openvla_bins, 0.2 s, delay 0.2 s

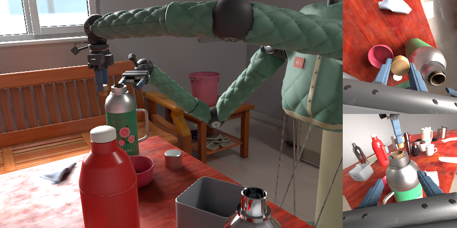R -179 -115 1393, -25 49 -84, -96 -3 27, 76. L -248 -100 1207, 4 95 30, 18 -30 94, 37. Base. Camera 573, -4 -96 -29

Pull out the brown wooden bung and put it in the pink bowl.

138 138 125 140 153 127 122 125 164 126 128 126 127 66 128 128 128
